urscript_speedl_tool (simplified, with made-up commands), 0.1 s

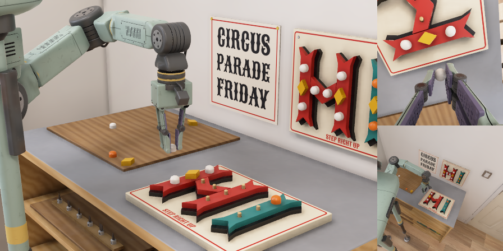R -44 447 1298, -1 100 0, -93 -1 -35, 19. Base. Camera 556, 0 30 95, 100 1 0

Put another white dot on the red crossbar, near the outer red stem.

speedl(in_tool([0.223, -0.069, 0.010, -0.01, 0.00, -0.28]), a=5)
rq_move(234)
set_base([0.000, 0.000, 0.00])
